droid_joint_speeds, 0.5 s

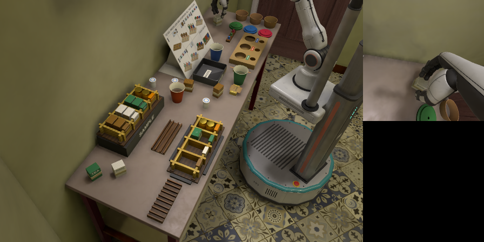R joints 3 33 77 -14 38 -4, 818 -32 103, -1 0 -100, 99 -12 -1, 46, tips 21 33 176, 34 100 178, 9 100 178, -14 58 93, -30 56 84. Torso joints 461. Base. Camera -485 1440 1188, 50 -44 -75, -65 -76 1

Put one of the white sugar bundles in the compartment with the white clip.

[0.05, 0.14, -0.22, 0.00, 0.11, -0.08, 0.67, 0.000, 0.000, 0.000, 0.000, 0.000, 0.000, 0.000, 0.000, 0.000, 0.000, 0.000, 0.000, 0.000, 0.000, 0.000, 0.000, 0.000, 0.000, 0.000]
